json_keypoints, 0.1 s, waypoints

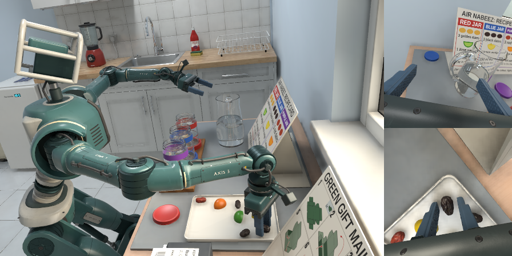R 548 -488 27, 0 -1 -100, -78 -62 1, 34. L 619 253 216, 74 -56 -36, -60 -80 0, 110. Base. Camera 265 -1125 637, 17 90 -39, 96 -24 -12
{"right": {"points": [548.2, -487.6, 146.9, 568.9, -471.6, 26.8, 526.8, -505.0, 27.1]}, "left": {"points": [529.8, 320.4, 259.5, 580.1, 201.1, 216.6, 658.2, 304.6, 216.3]}, "base": [0.0, 0.0, 0.000]}

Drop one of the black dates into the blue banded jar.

{"right": {"points": [548.3, -487.5, 147.4, 567.9, -472.3, 27.3, 528.2, -503.8, 27.5]}, "left": {"points": [529.8, 320.0, 260.9, 579.8, 201.0, 216.9, 657.9, 304.6, 216.6]}}
